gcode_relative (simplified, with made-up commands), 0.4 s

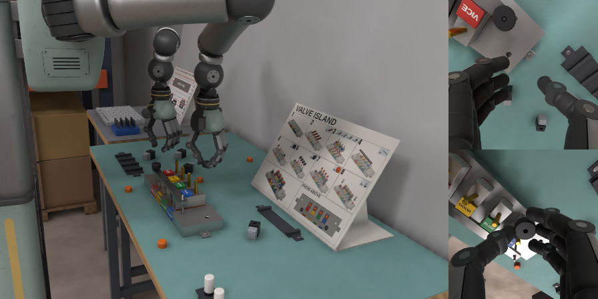R 391 -146 147, 0 0 -100, 82 -57 0, 23, tips 0 -18 144, 23 12 145, 0 22 147, -23 12 145. L 311 74 129, 0 0 -100, -68 74 0, 34, tips 0 27 145, 23 -25 146, 0 -25 146, -23 -25 146. Base. Camera 66 -1145 534, 33 89 -32, 94 -34 4

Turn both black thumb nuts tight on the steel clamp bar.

T1 G91 G1 X-1.0 Y-1.2 Z0.2 A0.0 B0.0 C0.0 S7.6
T2 G91 G1 X-1.0 Y-1.2 Z0.4 A0.0 B0.0 C0.0 S33.8
M100 (base) -30.6 12.4 -11.0
